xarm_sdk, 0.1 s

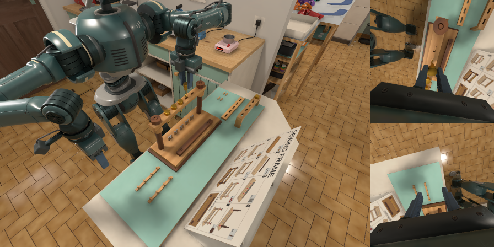R 373 -370 242, 0 0 -100, -100 0 0, 48. L 380 40 284, 1 0 -100, 100 -1 1, 23. Base. Camera 762 -433 712, -43 52 -74, 78 62 -2
right.set_servo_cartesian([372.7, -370.4, 242.2, -179.9, -0.1, -90.1])
right.set_gripper_position(373)
left.set_servo_cartesian([380.5, 39.7, 283.8, 179.7, 0.0, 89.4])
left.set_gripper_position(174)
base.move(0.0, 0.0, 0.0)

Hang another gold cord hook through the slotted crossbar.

left.set_servo_cartesian([380.6, 39.6, 275.8, 180.2, -0.5, 89.9])
left.set_gripper_position(0)
